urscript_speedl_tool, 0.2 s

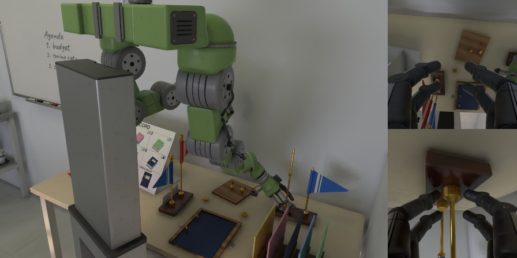R 408 764 1113, 71 69 -13, 18 0 98, 33, tips 19 -24 147, 18 25 147, -18 24 146, -18 -25 147. L 124 481 1343, 0 100 0, 88 0 -47, 34, tips 18 25 147, 18 -25 146, -18 -25 146, -18 25 146. Base. Camera 815, 1 36 93, 100 -2 0

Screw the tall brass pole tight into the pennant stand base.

speedl(in_tool([0.002, 0.005, -0.002, -0.45, -0.02, -0.44]), a=5) # right
rq_move(188) # right
set_thumb([0.000, 0.000, 0.000]) # right
set_index([0.000, 0.000, 0.000]) # right
set_middle([0.000, 0.000, 0.000]) # right
set_ring([0.000, 0.000, 0.000]) # right
speedl(in_tool([0.000, 0.000, 0.000, 0.00, 0.00, 0.00]), a=5) # left
rq_move(185) # left
set_thumb([0.000, 0.000, 0.000]) # left
set_index([0.000, 0.000, 0.000]) # left
set_middle([0.000, 0.000, 0.000]) # left
set_ring([0.000, 0.000, 0.000]) # left
set_base([0.000, 0.000, 0.00])
